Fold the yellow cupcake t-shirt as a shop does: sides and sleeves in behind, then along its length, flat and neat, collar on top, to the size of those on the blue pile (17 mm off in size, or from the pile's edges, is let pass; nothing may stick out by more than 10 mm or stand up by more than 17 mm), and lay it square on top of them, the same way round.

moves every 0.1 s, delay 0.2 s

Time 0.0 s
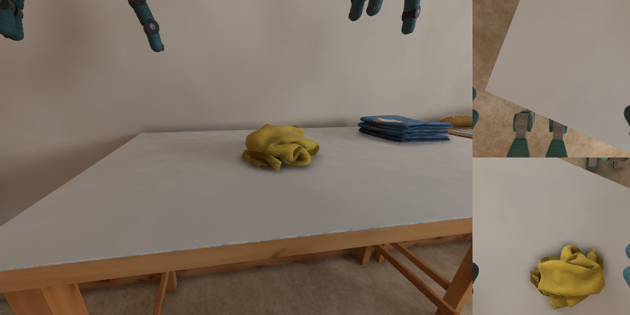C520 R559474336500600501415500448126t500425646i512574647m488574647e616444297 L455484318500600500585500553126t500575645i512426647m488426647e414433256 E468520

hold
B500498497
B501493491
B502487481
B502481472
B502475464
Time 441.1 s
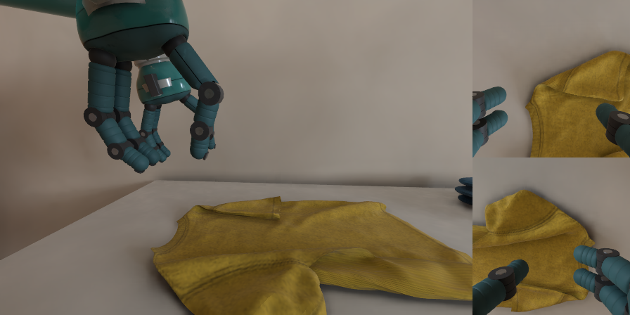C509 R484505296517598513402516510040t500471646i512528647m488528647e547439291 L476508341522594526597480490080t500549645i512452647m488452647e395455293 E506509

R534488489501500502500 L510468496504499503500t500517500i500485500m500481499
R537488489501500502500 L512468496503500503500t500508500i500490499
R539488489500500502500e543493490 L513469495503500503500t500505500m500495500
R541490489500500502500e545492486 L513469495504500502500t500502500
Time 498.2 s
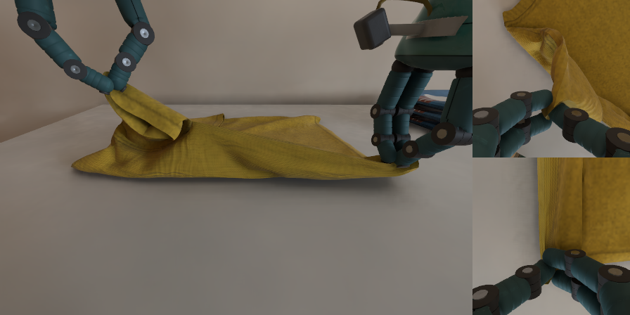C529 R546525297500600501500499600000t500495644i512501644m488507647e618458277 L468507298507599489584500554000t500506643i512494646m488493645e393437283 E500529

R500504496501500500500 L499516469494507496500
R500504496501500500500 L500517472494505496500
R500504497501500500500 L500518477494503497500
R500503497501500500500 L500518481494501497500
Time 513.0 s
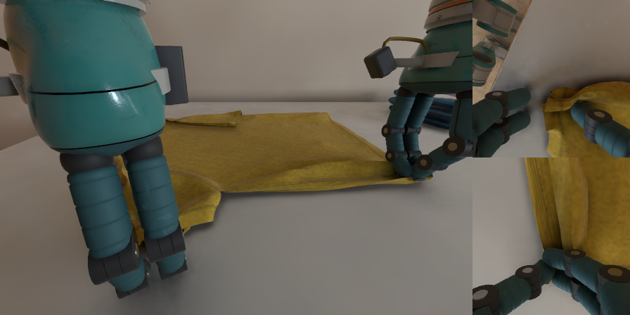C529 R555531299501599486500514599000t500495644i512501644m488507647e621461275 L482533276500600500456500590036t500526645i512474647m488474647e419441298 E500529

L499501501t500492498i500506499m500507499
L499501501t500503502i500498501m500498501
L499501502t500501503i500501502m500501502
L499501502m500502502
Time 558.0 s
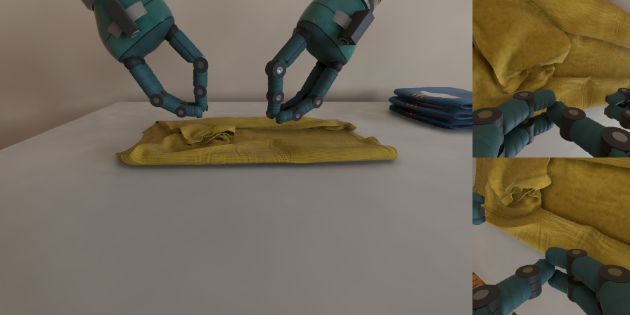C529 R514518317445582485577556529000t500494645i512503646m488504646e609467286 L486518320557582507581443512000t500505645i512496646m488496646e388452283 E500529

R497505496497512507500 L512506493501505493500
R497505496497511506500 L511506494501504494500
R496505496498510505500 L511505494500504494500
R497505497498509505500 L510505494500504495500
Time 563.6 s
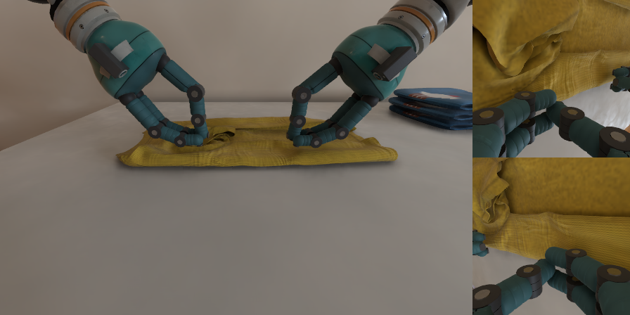C529 R522527313436577500577564500000t500495645i512503647m488503646e622468273 L486527312564576500576436500000t500504645i512496647m488496647e384460280 E500529

R501501499501500500500t500505498i500494499m500496499 Lt500494497i500505498m500506498
Rt500509496i500491497m500492497 Lt500490495i500508496m500508496
R500501500t500510495i500491496 Lt500489495i500509496m500509496
R500502501m500492497 L500502500t500490495
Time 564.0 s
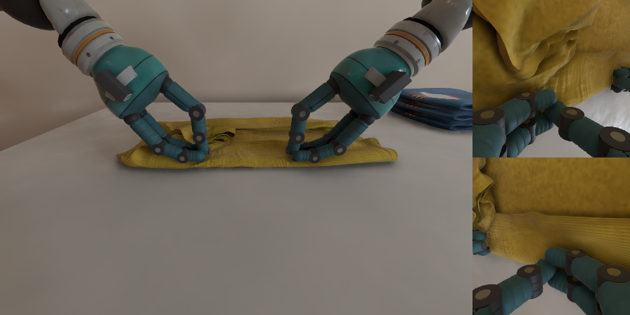C529 R522531312436577500577564501000t500495645i512502647m488503646e622471273 L486531312565576500576435500000t500504645i512497647m488497647e385462281 E500529

R500505501 L500504500
R500507500 L500506500
R500507499 L500507500
R500507499 L500507500
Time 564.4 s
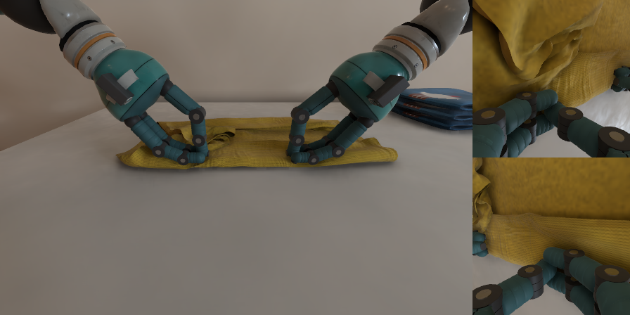C529 R522533313436577501577564501000t500496645i512501646m488501646e622472273 L486533312565576500576435500000t500503645i512497646m488498646e385463281 E500529

R500507500m500494497 L500507500
R499508500 L500508500t500490495
hold
R500508499 L500508500
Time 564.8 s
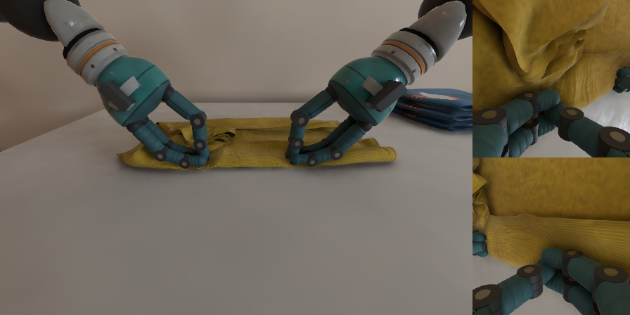C529 R522533313436577501577564501000t500495645i512499646m488500645e622472273 L486534312565576501576435500000t500504645i512499646m488499646e385464282 E500529

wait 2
R502492500498500501500 L498492500
R507479500497500501500 L494478500499501500500
R518481501 L484479500
R528493500 L475492499
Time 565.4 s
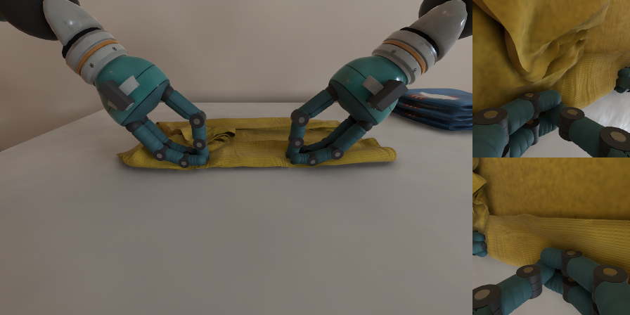C529 R523532313436577500577564500000t500495645i512500646m488500646e622472273 L485532312564577500577436500000t500504645i512499646m488499646e384463281 E500529

R526510501 L477510499
R517519501 L484520500499500500500
R508515501t500502500i500501500m500501500 L493515501t500502500i500498500m500498500
Rt500510496i500493497m500494497 L498505501t500490495i500507496m500507496
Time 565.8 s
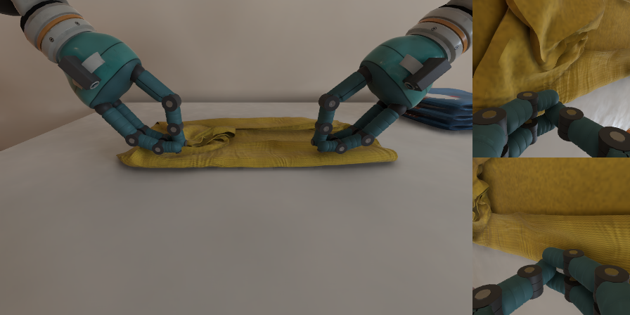C529 R532529313435576499576565499000t500496645i512501646m488501646e627468267 L477529312564577500577436500000t500503645i512498646m488498646e379461275 E500529

Rt500510495
R500502500m500493497
R500502500t500510495i500492496 Li500507497
hold
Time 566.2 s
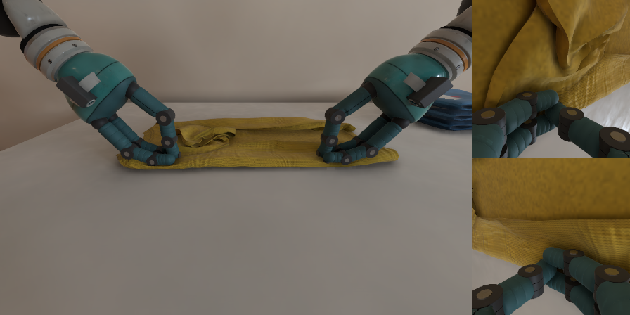C529 R534533313435576499576565499000t500496645i512501646m488501646e627470266 L475533312564577499577436500000t500503645i512498646m488498646e378463274 E500529

R500502500 L500502500
R500505500 L500504500
R500506500 L500506500
R500506499m500494497 L500506500m500507497
R500507500 L500507500
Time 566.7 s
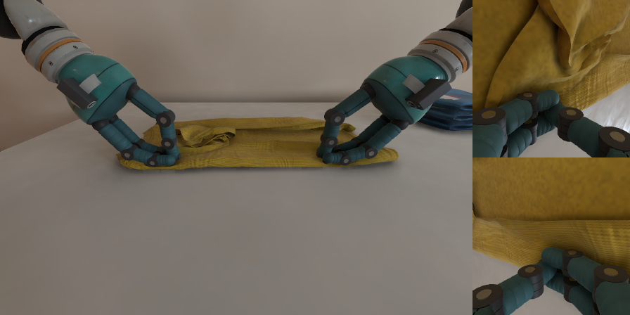C529 R535533313435576500576565500000t500496645i512500646m488500646e627470266 L475533312564577499577436500000t500503645i512499646m488499646e378464274 E500529

R500508500
L501507500
L501508500
R499508500
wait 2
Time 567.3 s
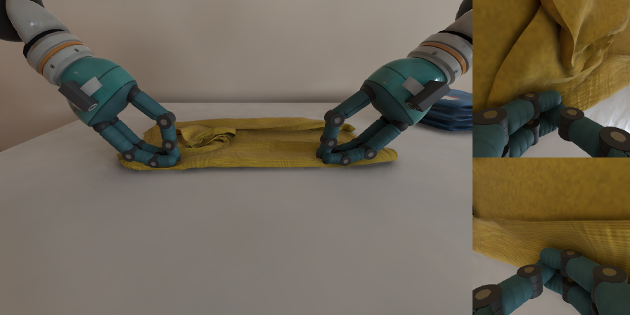C529 R535533314436576500576564500000t500495645i512498645m488498645e627470266 L475534312564577500577436500000t500504645i512500645m488500645e378464275 E500529

hold
R503492500499499500500 L499492500
R508479500 L495478500500500499500
R519480502 L486479502
R529493501 L477493501
R527510501 L480510501
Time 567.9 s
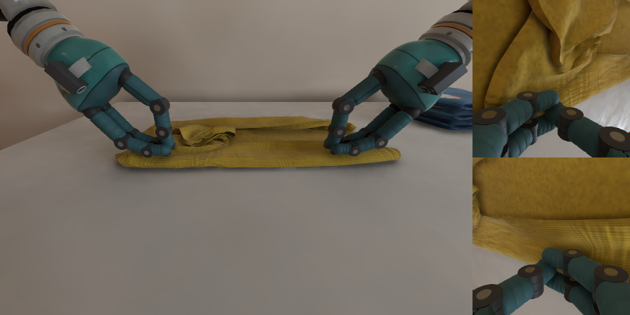C529 R539527314436577499577564500000t500496645i512500646m488501646e629466263 L472527312564576500576436500000t500503645i512498646m488499646e376460271 E500529

R519519502 L487519501
R510515501t500499501i500504501m500503501 L494515501
R503506501t500510495i500493497m500493497
L500501500
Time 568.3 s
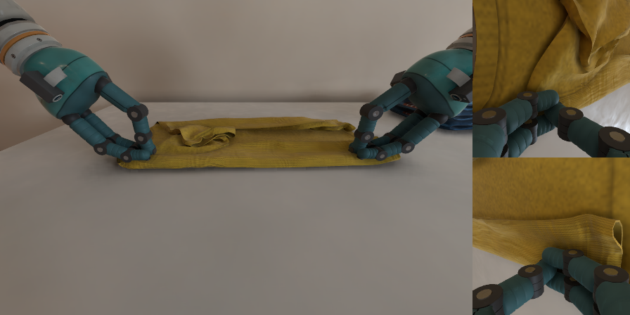C529 R548532314436576499576564500000t500496645i512500646m488501646e631467259 L465532312565576500576435500000t500503645i512498646m488499646e374462268 E500529

Ri500492496
R500501500
hold
R500502500 L500502500
R500504500 L500504500
R500506500 L500506500
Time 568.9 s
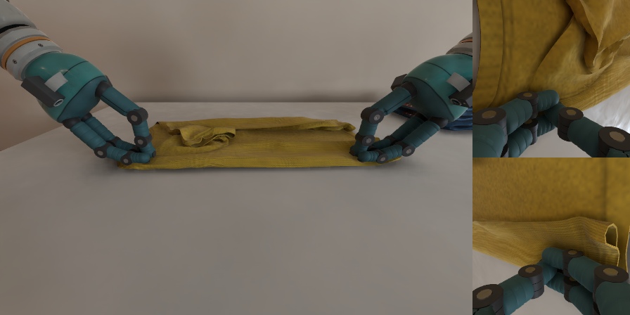C529 R548533314436577499577564500000t500496645i512500646m488501646e631467259 L465533312565576500576435500000t500503645i512498646m488499646e374463268 E500529

R500506500i500493497 L500506500
R500507500500500500500 L500506500
R499507500 L500507500
R499507500 L500507500
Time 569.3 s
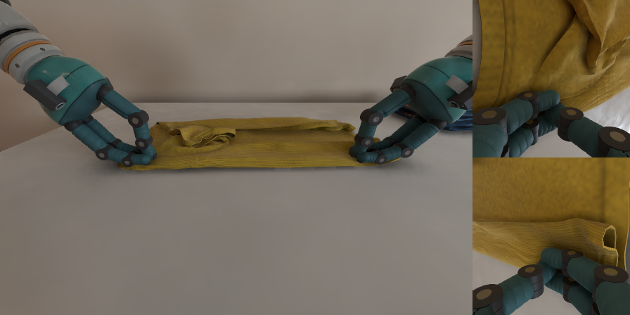C529 R548533314436577499577564500000t500496645i512499645m488499646e631468259 L465534312565576500576435500000t500503645i512499646m488500646e374463268 E500529

R499508500 L500507500
L500508500
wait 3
R499495501 L501494501499499500500
R498482503 L501482503
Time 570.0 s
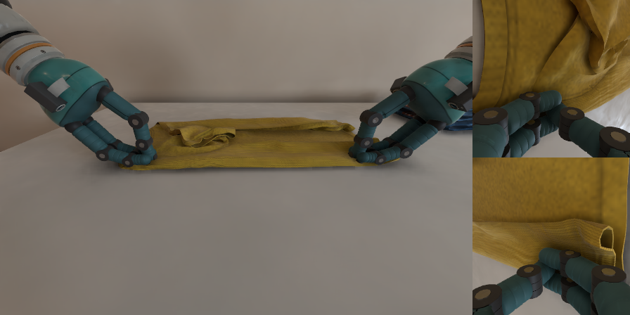C529 R548534315436577500577564500000t500495645i512498645m488498645e631468259 L465534313564576500576436500000t500504645i512500645m488501645e374463269 E500529

R498475507 L501475507
R499476510 L500475510
R499484517 L500483516
R499491525 L501490524
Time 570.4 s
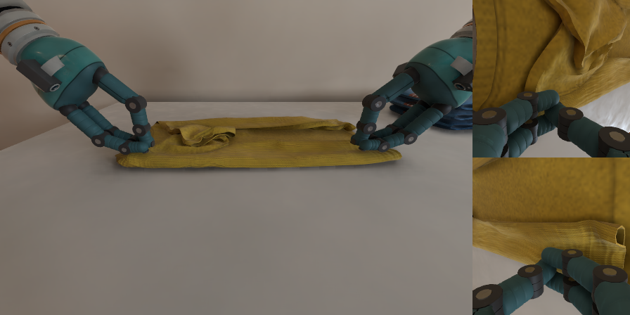C529 R548527315436577499577564500000t500496645i512500646m488500646e631465259 L465527314564577500577436501000t500503645i512498646m488499646e374461268 E500529

R498494533t500499500i500504500m500504500 L501494532
R498496538 L501495538t500501500i500498500m500498500
R498497542i500503500 L501497541
R498498544t500502499i500499499m500499499 L501498543i500499500m500499500e522506525
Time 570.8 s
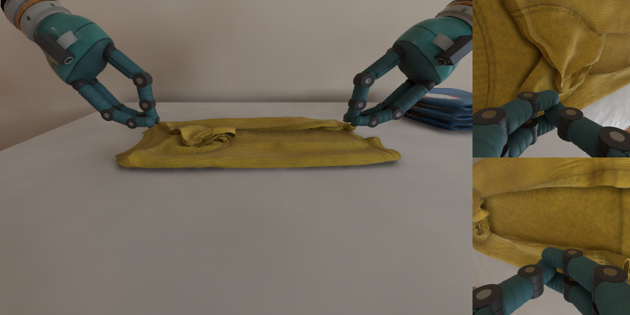C529 R547522328436576499576564500000t500495645i512502646m488502646e626469268 L465522326564576500576436501000t500503645i512498646m488499646e378462274 E500529

R498499542i500499500m500499500e475506528 L501499541i500501500
R498500536e477502523 L501499536t500499500m500501500
R499499522 L501499521i500501500
Rt500501500i500500499 Lt500500499m500499500
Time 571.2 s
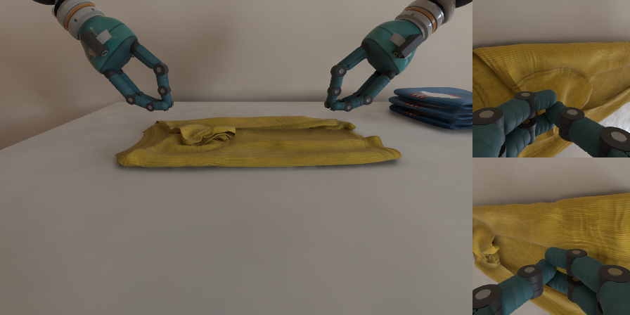C529 R546521344436576498576564500000t500496645i512503646m488503646e618471278 L466521342565576499576435501000t500504645i512497646m488497646e386464282 E500529

Ri500501500m500501500 L500500500t500501500i500499500
Rt500500499
Lt500499500i500501500m500501500
Rm500499500
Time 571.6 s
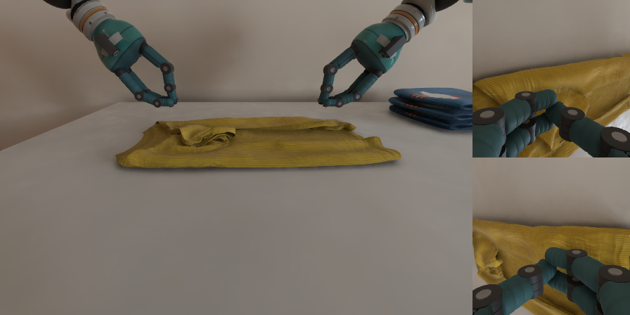C529 R546521350436577499577564500000t500496645i512503646m488503646e614472282 L466520347564576500576436501000t500504645i512497646m488497646e389465285 E500529

R500501501t500501500i500499500m500499500 L499501500i500501500
R501501501 L499502500t500501500i500500499m500499500
Li500499500
hold
Rt500500499i500501500m500501500 Lt500499499i500501500m500500499
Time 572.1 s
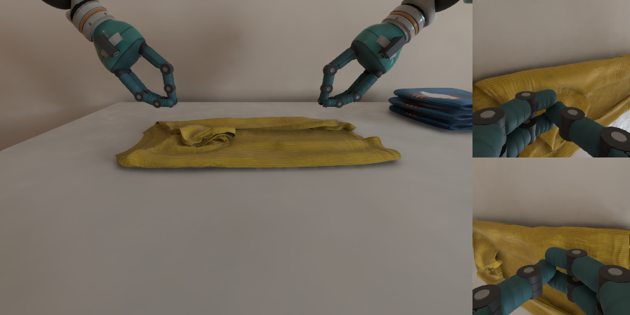C529 R546521350436577499577564500000t500496645i512503646m488503646e614472282 L466521347564577500577436501000t500504645i512497646m488497646e389465285 E500529

hold
Lm500501500
Rt500501500i500500499m500499500
R497500500t500501500i500499500 L504500501
R488500502i500499500 L513500503
R481501504i500500501 L521500505
R477501505i500501500m500500499 L525500506
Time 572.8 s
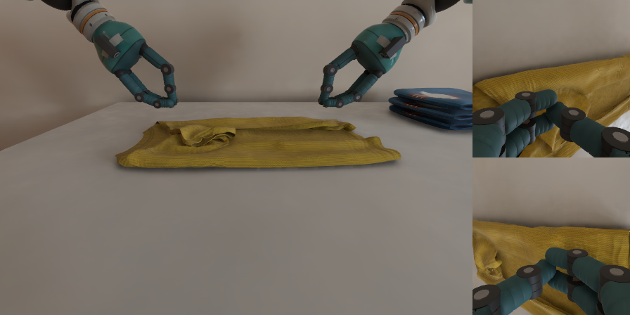C529 R546521350436577499577564500000t500496644i512503646m488503646e614472282 L466521347564576500576436501000t500504644i512497646m488497646e389465285 E500529

R476500504i500500499m500500499 L527500507
R475501504i500500499m500501500 L529501507m500499500
R475502504501501500500 L528501507
R477502504 L526501507
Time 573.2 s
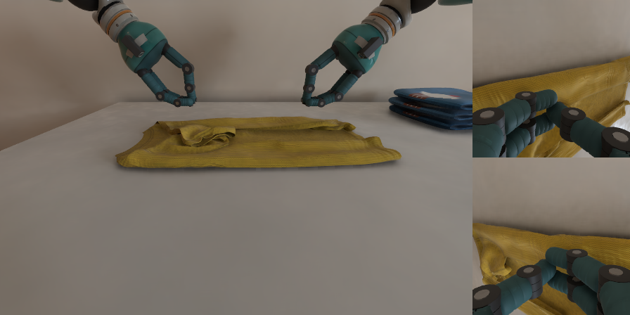C529 R537521352436577499577564500000t500496644i512503646m488503645e609473286 L477521350564576500576436501000t500504644i512497646m488497646e396466290 E500529

R480502504 L523502506
R484503504 L519503504
R488503502 L515503503
R492504501 L511503502
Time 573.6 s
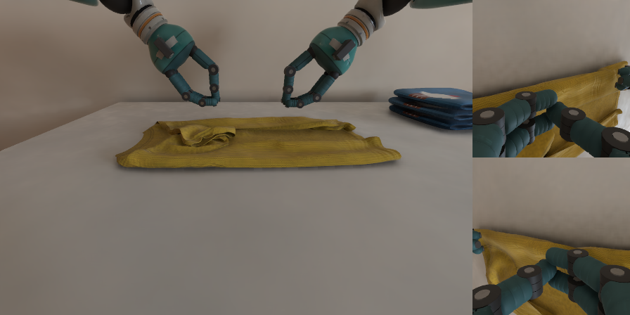C529 R527522354436577500577564500000t500496644i512504645m488504646e603474290 L488522353564576500576436501000t500504644i512497646m488496646e405468295 E500529

R496507501 L506506502
R499514500 L502513501i500500499
R500518497 L500517498
R500514492 L500514493
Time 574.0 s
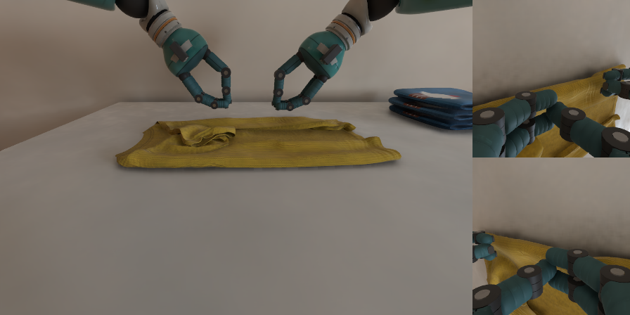C529 R523524354436577500577564500000t500496644i512504645m488504646e601476291 L493523354564576500576436501000t500504644i512497646m488496646e409469297 E500529

R500509488t500502499i500496500m500497500e509500494 L500511489t500500499
R501508489t500506497i500493498m500493498 L500509488t500498499i500502500m500502500
R501507492t500509496i500491497m500491497 L500508491t500493497i500505498m500506498
R500504496i500491497 L500504496t500490496i500508497m500508497
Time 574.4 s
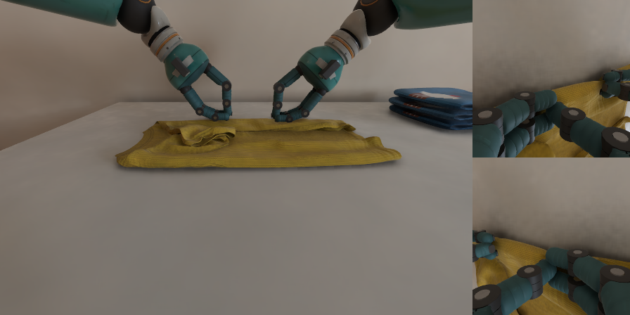C529 R523530351436577500577564500000t500496644i512503646m488503646e602478289 L493529351564576500576436501000t500504644i512496646m488496646e407472296 E500529

hold
Rt500509496
R500501500t500510496m500493497
Lt500490496i500507497m500507497
Ri500492496
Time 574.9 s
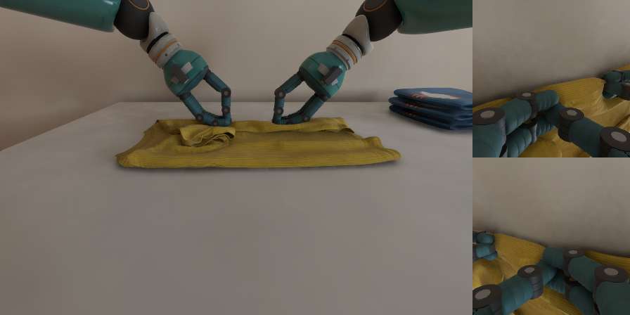C529 R523532349436577500577564500000t500496645i512501646m488501646e604478288 L493531349564576500576436501000t500503644i512498646m488498646e406472296 E500529

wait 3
R500503500 L500502500
R500505500 L500505500
R500506500 L500507500
R500506500 L500506500
R499507500 L500505501
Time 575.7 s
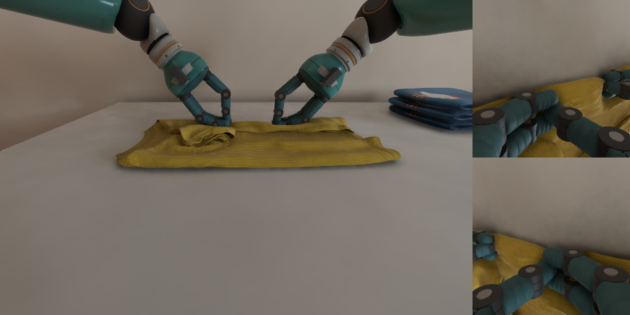C529 R523532349436577500577564500000t500496645i512501646m488500646e604479288 L493532349564576500576436501000t500502644i512498646m488498646e406473296 E500529

R499508500500500500500 L500507501
R500508500 L500508500
R500509500 L500508500
hold
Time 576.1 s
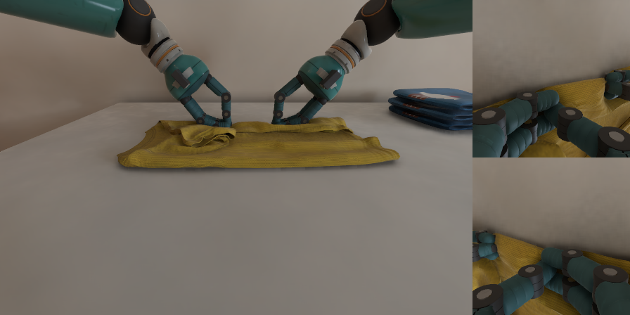C529 R523533350436577500577564500000t500496645i512500646m488499645e603479289 L494533349565576500576435500000t500502645i512499646m488499646e407474296 E500529

hold
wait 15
R500498500 L499498500
R502489500 L498489500
R505483500 L496482501
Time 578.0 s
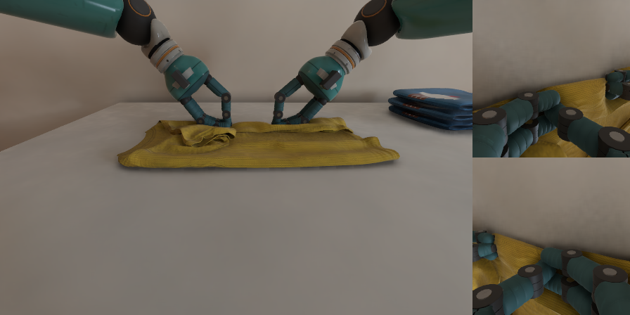C529 R523533350436577500577564500000t500496645i512499646m488498645e604479289 L493533349564577500577436500000t500503645i512499645m488499646e406473296 E500529

R509480501 L492479500500501500500
R516484503t500510495 L485483501
R522490505 L480489504
R525494507 L477494505
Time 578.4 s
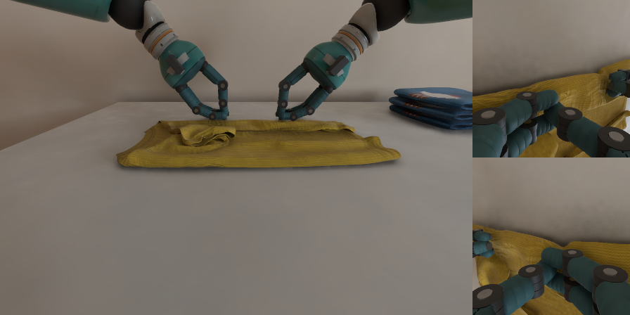C529 R525527350436577500577564500000t500496645i512500646m488501646e605476288 L491527349564577500577436500000t500502645i512498646m488498646e404470295 E500529

R524497507t500498501i500504501m500503501 L478497504t500502500i500499500m500498500
R515499504 L486499502
L495500501t500501500m500500499
Rt500499500 Lt500498499i500502499m500502499
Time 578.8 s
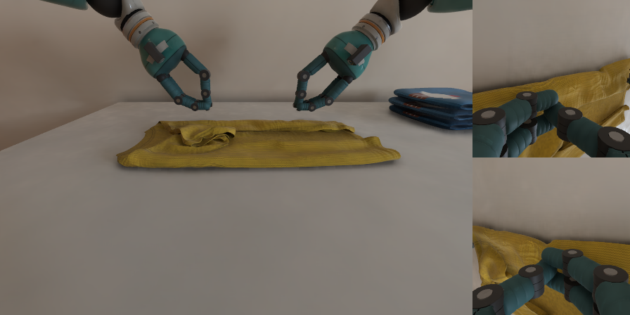C529 R535523352436577500577564500000t500496645i512501646m488501646e608475286 L482523351564577500577436500000t500503645i512497646m488497646e400469292 E500529

Rm500501500 Lt500499500i500501500
Lm500501500
Rt500499500i500501500
R499501499 Lt500500499m500501500
Lt500501500i500500499m500500499
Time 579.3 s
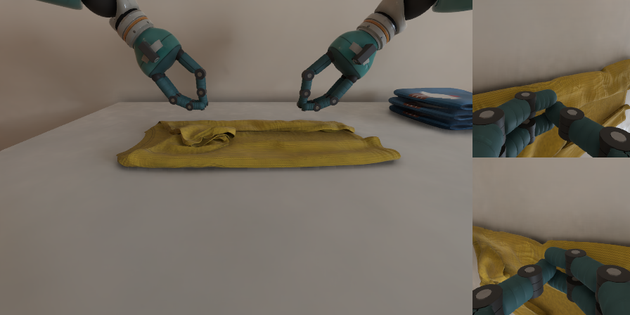C529 R536523352436577500577564500000t500496645i512503646m488503647e609475286 L481523351564577499577436500000t500504645i512496646m488497646e399469292 E500529

Rt500500499m500500499 Lm500500499
Lt500499500i500501500
Ri500501500 Li500501500m500501500
Rt500501500i500500499m500499500 Lt500499499
R499506504 L499506503m500501500
R497515510500499500500i500501500 L496517508500499500500
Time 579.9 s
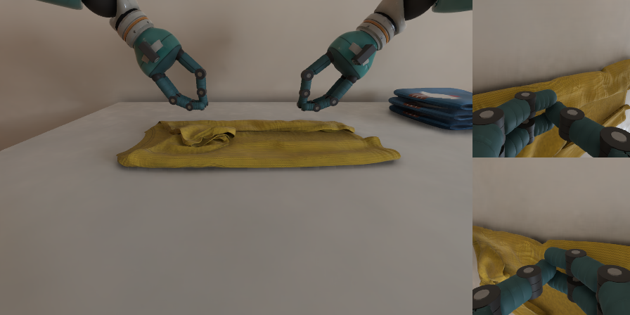C529 R536523352436577500577564500000t500496644i512502646m488503646e609475286 L481523351564577499577436500000t500504645i512496646m488496646e399469292 E500529

R497521505 L496522503
R498519490 L498519490
R500512484t500501499i500497500m500497499e512501491 L499512485
R500504490t500505498i500494499m500495498 L500505491t500496499i500503499m500503499
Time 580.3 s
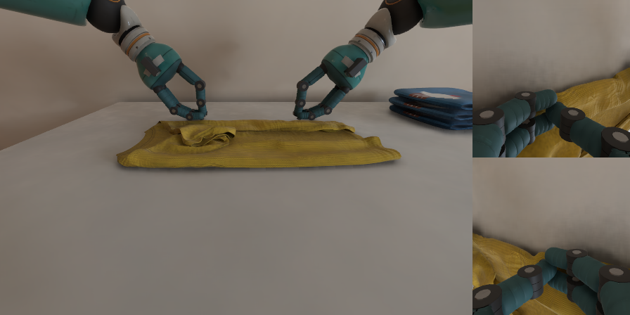C529 R535530354436577499577564501000t500496644i512503645m488503646e606478287 L480530352564577500577436501000t500504644i512497646m488497646e400472292 E500529

Rt500509496i500491497m500492497 Lt500492497i500506498m500506498
Rm500492497 Lt500490496i500508497m500508497
hold
Rt500510496i500492497 Lt500491496m500508497
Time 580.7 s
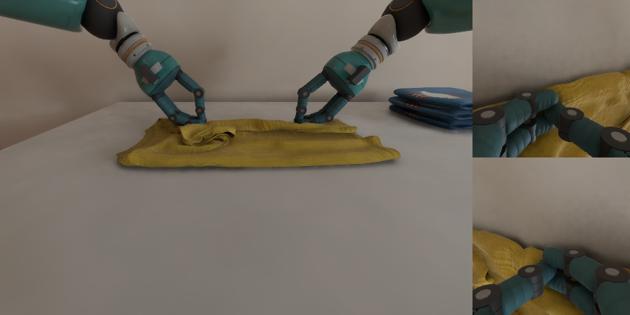C529 R535531350436577500577564501000t500496644i512501646m488501646e609478285 L480532349564577500577436501000t500503644i512498646m488497646e398473291 E500529

R500501500
R500503500 L500503500
R500506500 L500505500
R500506500 L500506500
R500506500t500510495m500493497 L500506500
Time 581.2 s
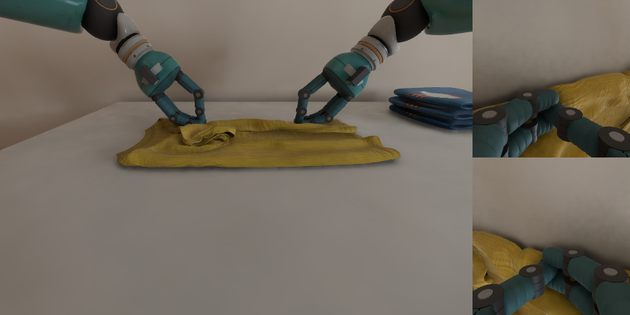C529 R535532350436577500577564501000t500497645i512500646m488501646e609478285 L480532349564577500577436501000t500502644i512498646m488498646e398473291 E500529

R500507500 L500506500
R500508500 L500507500
R499508500 L500508500
R499509500 L500509500
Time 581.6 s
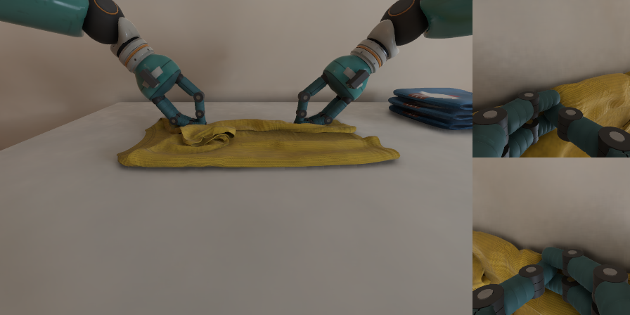C529 R535533350436576500576564501000t500496645i512500646m488498645e609479285 L480533349564577500577436501000t500503645i512499646m488500646e398474291 E500529

hold
hold
R499501500 L500502500
R500494500 L499495500
R502487500 L498488500
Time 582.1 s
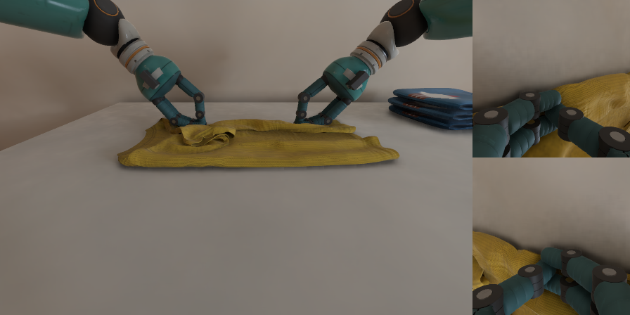C529 R536533350436577500577564501000t500496645i512499646m488498645e609479285 L479533349564577500577436501000t500503645i512500646m488500646e398474291 E500529

R504483500 L496484500
R507487501 L494486500
R511494504i500492496 L492492501500501499500
R518498510 L485496504
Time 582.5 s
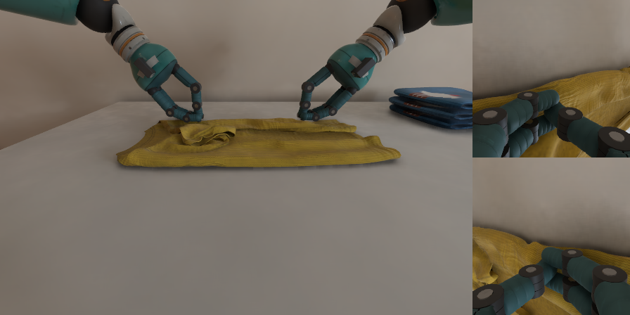C529 R537528350436577500577564501000t500497645i512500646m488500646e610477285 L478528349564577500577436501000t500502645i512499646m488499646e397471291 E500529

R522499514 L478499506
R520499513t500498500i500504500m500504501 L477499507t500503501i500497500m500497500
R516501511 L480500507
R510509507 L488506505i500498500
